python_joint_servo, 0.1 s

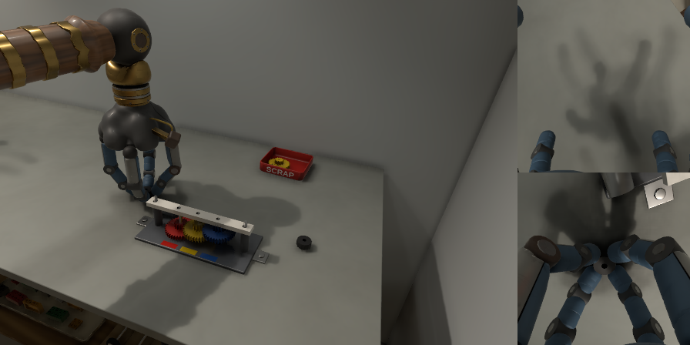R joints 59 11 -47 87 9 -94 -127, 573 -422 18, 0 0 -100, -41 91 0, 19, tips 0 -19 178, 20 -1 178, 1 19 178, -18 1 178. L joints 79 12 -84 98 59 -98 30, 516 76 134, -13 -71 -69, -94 -12 31, 195, tips 0 110 179, 110 0 179, 0 -110 179, -110 0 179. Torso joints 524. Base. Camera 142 -796 374, 82 26 -50, 34 -94 6
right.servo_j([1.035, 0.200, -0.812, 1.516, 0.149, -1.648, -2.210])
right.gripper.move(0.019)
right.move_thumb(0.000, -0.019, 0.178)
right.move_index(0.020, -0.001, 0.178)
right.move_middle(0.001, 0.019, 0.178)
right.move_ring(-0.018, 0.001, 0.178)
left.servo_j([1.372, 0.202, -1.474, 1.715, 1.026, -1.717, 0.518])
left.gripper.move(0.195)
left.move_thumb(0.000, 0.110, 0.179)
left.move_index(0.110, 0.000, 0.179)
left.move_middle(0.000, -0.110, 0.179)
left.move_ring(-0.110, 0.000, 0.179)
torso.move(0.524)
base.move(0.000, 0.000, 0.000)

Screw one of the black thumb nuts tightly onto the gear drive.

right.servo_j([1.034, 0.200, -0.812, 1.517, 0.149, -1.649, -2.209])
right.gripper.move(0.004)
right.move_thumb(0.000, -0.001, 0.168)
right.move_index(-0.008, 0.001, 0.161)
right.move_middle(-0.001, -0.007, 0.162)
right.move_ring(0.008, 0.000, 0.161)
